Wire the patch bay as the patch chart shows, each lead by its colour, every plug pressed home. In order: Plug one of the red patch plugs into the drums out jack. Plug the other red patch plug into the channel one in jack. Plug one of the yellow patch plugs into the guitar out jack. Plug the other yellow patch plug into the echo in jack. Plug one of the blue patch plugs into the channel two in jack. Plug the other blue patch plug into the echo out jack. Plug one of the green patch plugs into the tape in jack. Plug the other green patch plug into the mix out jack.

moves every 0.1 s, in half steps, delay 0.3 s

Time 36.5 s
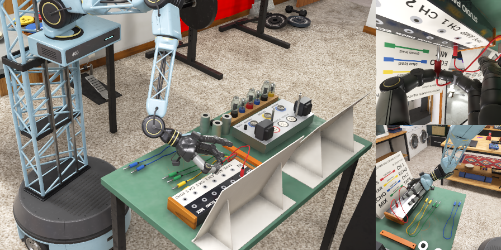C534 R542764577590541483518500598005t500483657i530595677m500511660r470595676e483640656

hold
hold
R496502502501500488500
R493506503503500478500
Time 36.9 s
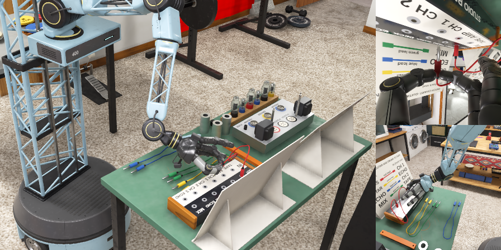C534 R542764577590539483519500598005t500483658i530595677m500511660r470595676e484642655

R490510501504500472500
R490510501502500472500
R493516503501500481500
R494522501
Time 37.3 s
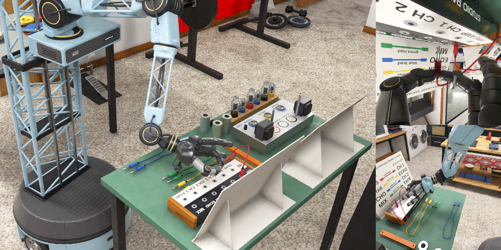C534 R542765577594531483519497598005t500483658i530595677m500512661r470595676e483645652

R499520502
R497516501
R497514501
R498512499
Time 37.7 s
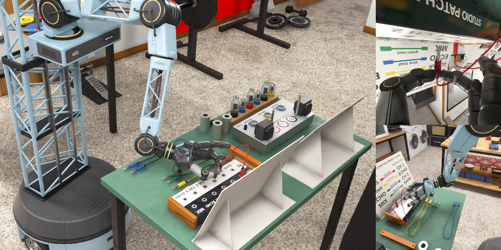C534 R541768577596521483519494598005t500483658i530595677m500512661r470595676e481653646

R499512502
R500508500
R500506500
hold
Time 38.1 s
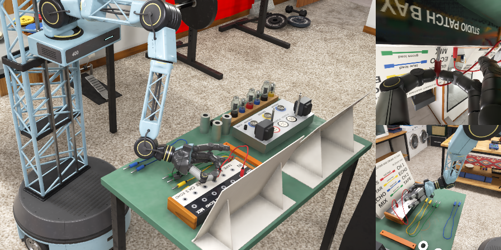C534 R540771577596521483519494598005t500483658i530595677m500512661r470595676e481655645

hold
R488504507508500498500
R477508513514500497500
R480516513517500497500
R489522509513500499500
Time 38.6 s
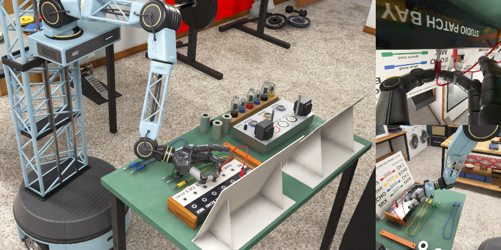C534 R540771577596521483519494598005t500483658i530595677m500512661r470595676e482656645

R498528506
R500530507
R498528506504500505500
R499528504505498511500
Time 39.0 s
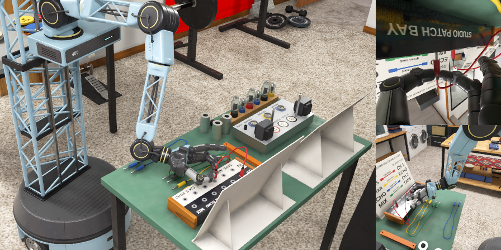C534 R537773578597520484519486597006t500482659i530595677m500511661r470595676e480657642

R499526504505498511500
R497520505506498509500
R497518505
hold
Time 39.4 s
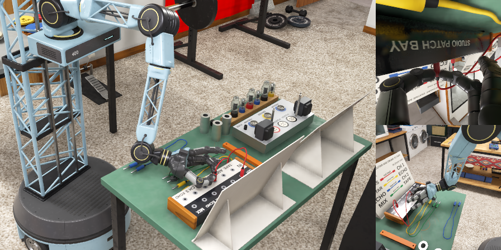C534 R537776579596522485519486597006t500482659i530595677m500511660r470595676e480659642

hold
R499508502t500510494m500485491
R500502500t500499500m500499500
R500500500m500501500
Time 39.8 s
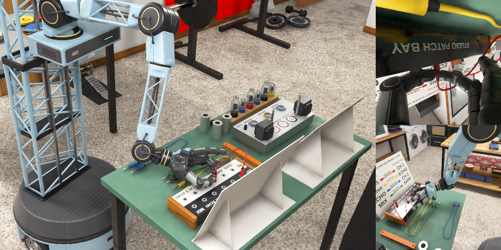C534 R537777579596526486518485597006t500482659i530595677m500511660r470595676e481658643

R500500500502500501500t500499500
Rt500499500m500501500
R500500500499498502500t500498500m500501500
R487492501495492511500t500494500i500502499m500505500r500502499
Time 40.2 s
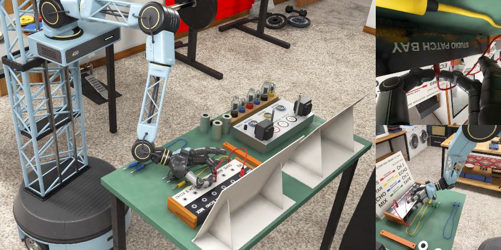C534 R537777579595527486518484597008t500481659i530595677m500512661r470595676e480658643

R471484500491482521500t500492499i500515491m500511499r500515492
R461472498487476527500t500495499i500521487m500509499r500517491
R458470494486476529500t500499499i500520487m500505500r500517490
R460466488486476529500i500517488r500515489
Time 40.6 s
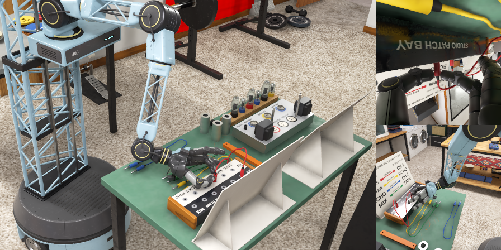C534 R536777579594531489516488598014t500478659i530596676m500515660r470595676e481657644

R459466482487476527500r500513490
R454462472487476527500i500507494r500510492
R454460465487476530500e501478513
R455456456487476530500i500502498r500503498e500484507
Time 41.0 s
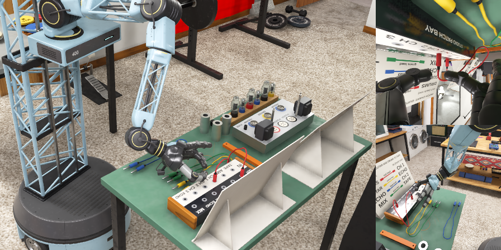C534 R527771577588548500500499600024t500475658i530620661m500522660r470616664e482649648

R458460451487476527500
R469474463491484518500
hold
hold
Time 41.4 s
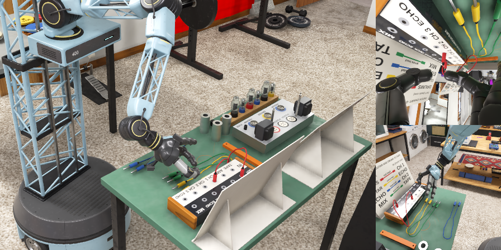C534 R518763570576564509483507598023t500476658i530624657m500522660r470625657e482644650

R502500501
hold
hold
R483494518498494513500t500498500m500502500
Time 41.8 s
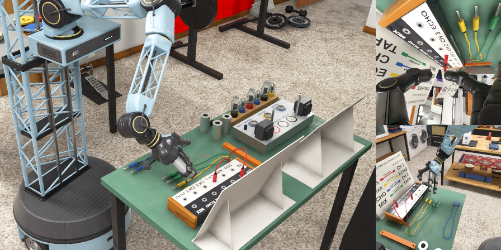C534 R515761567572568510478509597023t500476658i530625657m500522660r470625657e481643649

R467490538494488527500t500495500m500505500
R464490558493486536500t500492500m500509500
R472498568493486536500t500489501m500511500
R479504572493484536500t500488505m500512505
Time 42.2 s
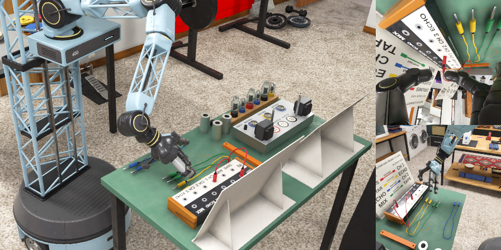C534 R513761568568572512475508596024t500475658i530625657m500523660r470625657e481643650

R480508573493484536500t500487510m500512510e540500599
R481510576493484539500t500487514m500512514
R484512575493484539500t500488514m500511513
R485514574492484538500t500488509m500510508
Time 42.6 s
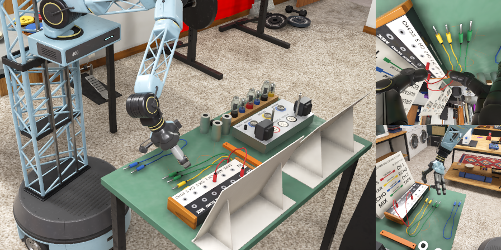C534 R506761582548587513464507593048t500464660i530625657m500535663r470625657e488638666

R485516574493486536500t500489505m500510504
R484520575495486537500t500489501m500510501
R485522574493484539500t500489500m500511501
R486528572493484539500t500489499m500512500e524552605
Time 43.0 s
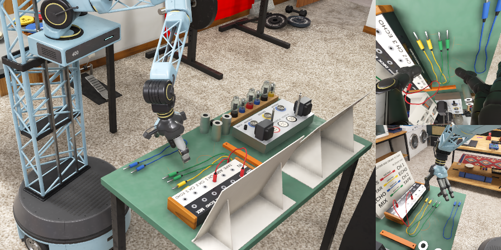C534 R502764596525596512453501588078t500448676i530625657m500550677r470625657e495640685

R489534567493484536500t500489499m500512500e520560600
R491544557494486534500t500491500m500510500
R493544539495488530500
R496530521497492519500t500496500
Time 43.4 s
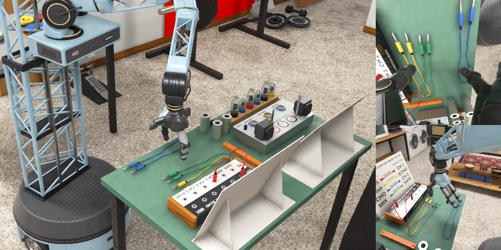C534 R498769610499600508445493583104t500435676i530625657m500563678r470625657e499646705

hold
R497502501499500502500
hold
hold
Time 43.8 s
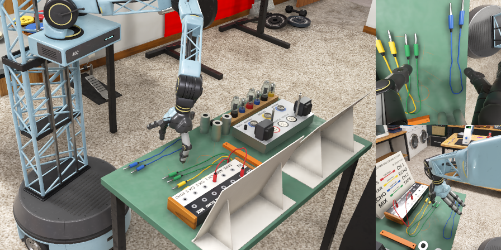C534 R497776617482598504441486579119t500428676i530625657m500570679r470625657e501658718

hold
R492514494
R485530490
R484544492
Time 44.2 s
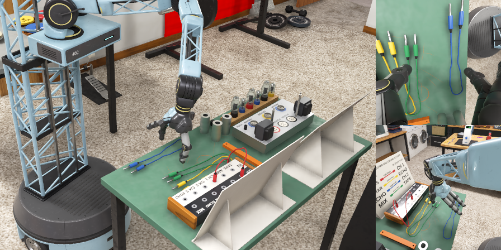C534 R496776617482598504441486580120t500427676i530625657m500570679r470625657e502658719

R490544493
R494538498500498500500
R497530498
R495526497
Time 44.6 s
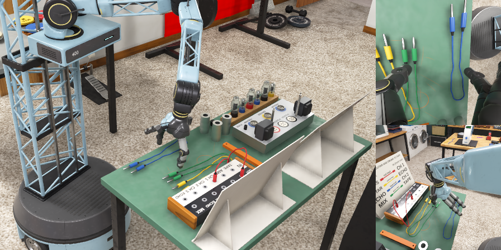C534 R494782616482598504441486580120t500427676i530625657m500571679r470625657e502661716

R490524493
R486520493e502518494
R482516495
R479510506
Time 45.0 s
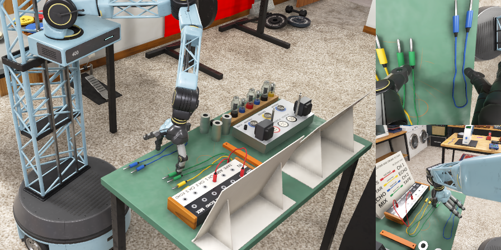C534 R493788615481598504440486579120t500427676i530625657m500571679r470625657e502665714

R481502518
R477502531
R476502539t500502500
R475500546t500503500
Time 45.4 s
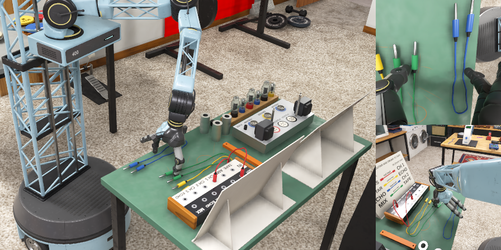C534 R490791615482598503440487579122t500426676i530625657m500571679r470625657e503667714

R475500548
R478502548
R482502546t500502501
R485502541
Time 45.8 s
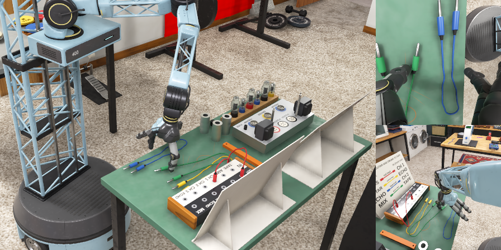C534 R485791623482598503440487579121t500427675i530625657m500571679r470625657e502665719

R490498534e497498527
R496490517
R505480496
R520476473t500500499
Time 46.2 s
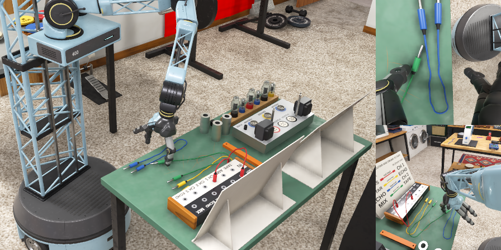C534 R481791631482598503440487579121t500426676i530625657m500571679r470625657e501662726

R533480454t500499500
R544486441500498500500
R551490431500496500500t500499500e506518451
R551494431
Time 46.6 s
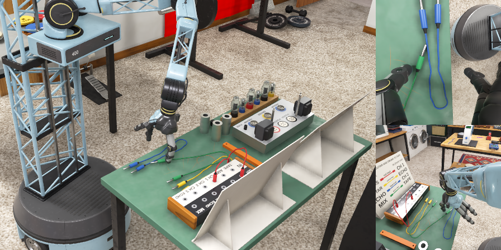C534 R483787630482598503440486579119t500428676i530625657m500571679r470625657e501660727

R546498437500496500500
R537498448
R528498461
R517498478
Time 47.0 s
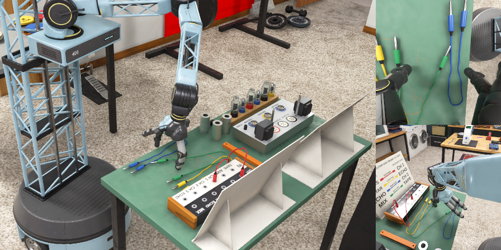C534 R494785617481598503439485578120t500427676i530625657m500571679r470625657e502663718

hold
hold
hold
R501508498500504500500
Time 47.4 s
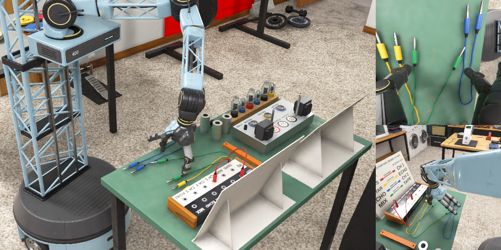C534 R499785610481598503438486577120t500427676i530625657m500571679r470625657e503666711

R501516498500506500500
R496524495
R491524492
R484520492
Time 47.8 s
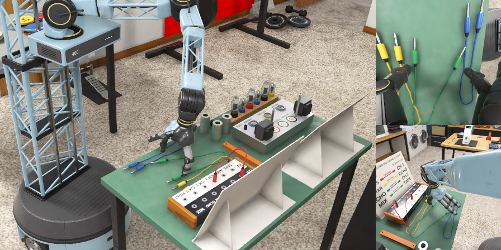C534 R499786610481598503439486578120t500427676i530625657m500571679r470625657e503666710

R482516495
R479508510
R476504525
R473502540e501498532
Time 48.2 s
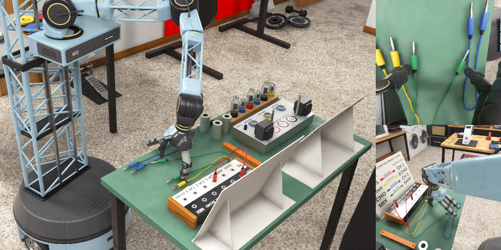C534 R497790608481598503440486579120t500427676i530625657m500571679r470625657e503669708

R472502549
R472502553t500502500
R475502553t500503501
R480502549
